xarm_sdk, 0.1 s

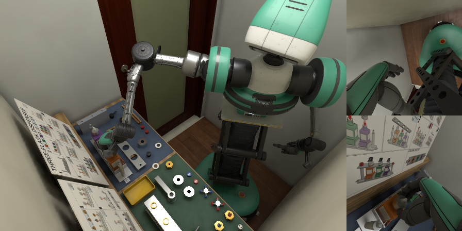R 317 -616 1003, 0 1 -100, -23 -97 -1, 20, tips 15 29 124, 25 68 126, 6 62 125, -10 43 56, -22 42 51. L 26 209 834, -37 -74 -56, 25 -66 71, 96, tips 15 12 123, 21 -106 124, 4 -106 125, -13 -107 122, -28 -104 102. Base. Camera 766 -238 1846, -64 -13 -76, -19 98 0
right.set_servo_cartesian([316.7, -616.4, 1002.9, -179.6, -0.1, -13.1])
right.set_gripper_position(181)
right.move_thumb(15.1, 29.1, 124.0)
right.move_index(24.7, 67.6, 125.8)
right.move_middle(6.2, 61.5, 124.7)
right.move_ring(-9.7, 43.2, 55.6)
right.move_little(-21.9, 41.7, 50.9)
left.set_servo_cartesian([25.9, 209.1, 833.6, 128.3, 25.2, -7.6])
left.set_gripper_position(850)
left.move_thumb(15.1, 12.0, 123.1)
left.move_index(21.1, -105.7, 124.2)
left.move_middle(4.0, -106.2, 125.3)
left.move_ring(-12.6, -106.9, 121.5)
left.move_little(-28.2, -104.4, 102.2)
base.move(0.0, 0.0, 0.0)

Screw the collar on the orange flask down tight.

right.set_servo_cartesian([316.6, -616.4, 1002.6, -179.7, 0.4, -40.1])
right.set_gripper_position(52)
right.move_thumb(20.2, 57.7, 113.0)
right.move_index(21.2, 47.5, 119.4)
right.move_middle(5.9, 50.6, 119.4)
right.move_ring(-9.8, 43.4, 55.4)
right.move_little(-21.4, 41.0, 51.2)
left.set_servo_cartesian([25.8, 209.1, 833.6, 128.3, 25.2, -7.6])
base.move(0.1, 0.1, 0.0)
